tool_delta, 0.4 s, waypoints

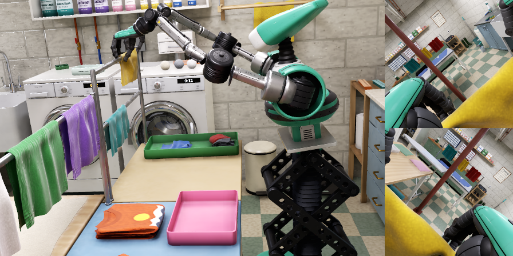R -281 219 1974, -29 96 -3, -95 -29 -10, 14, tips 17 27 125, 21 57 126, 3 54 127, -13 51 122, -28 51 109. L -302 221 1791, -33 94 11, 89 35 -28, 13, tips 16 -27 126, 21 -57 127, 4 -54 127, -13 -51 123, -28 -49 109. Base. Camera 675, -2 29 96, 100 8 0

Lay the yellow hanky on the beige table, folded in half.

R501498491500500500487t499520495i499492498m501493497r501498499l500499500 L500502488500500500487t500480495i499510497m500506497r501504498l500500500 B500500500
